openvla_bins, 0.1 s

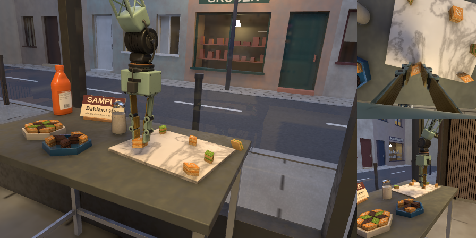R -140 60 932, -5 96 29, 88 17 -43, 33. Base. Camera 420, 5 -96 -28

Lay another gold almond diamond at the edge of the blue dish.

112 122 132 128 126 127 48 128 128 128
